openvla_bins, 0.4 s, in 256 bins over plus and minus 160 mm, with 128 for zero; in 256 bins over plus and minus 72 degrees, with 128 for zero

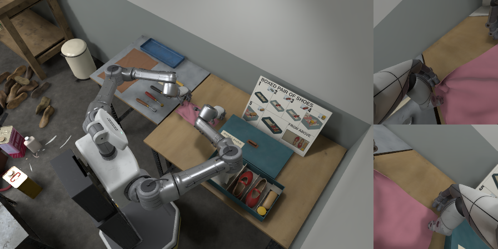R 177 -32 1765, 5 55 84, 64 -66 40, 37, tips 14 24 134, 25 79 136, 7 77 135, -11 77 132. L -9 -146 1846, 4 55 84, -63 66 -40, 35, tips 14 -25 134, 25 -76 135, 7 -77 136, -12 -75 132. Base. Camera 1493, -4 -54 -84

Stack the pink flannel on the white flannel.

123 113 108 128 122 120 102 129 130 128 129 126 128 128 129 128 128 131 127 126 121 102 129 131 133 103 128 125 128 128 129 129 128 126 128 128 126 128 128 128 128
